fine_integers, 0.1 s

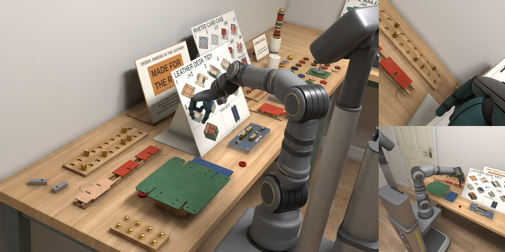R 417 -177 151, 2 -5 -100, 100 -3 2, 14, tips 12 21 105, 12 58 105, 5 36 62. Base. Camera -196 1185 887, 38 -80 -46, -87 -48 12
41679,-17678,15058,22193,21499,-276,1387,1246,2084,10480,1248,5830,10547,510,3631,6221,0,0,0

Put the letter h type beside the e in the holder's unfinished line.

47932,-14098,13859,22075,21388,-460,1390,1231,2097,10479,1228,5805,10545,469,3643,6178,10,17,-2
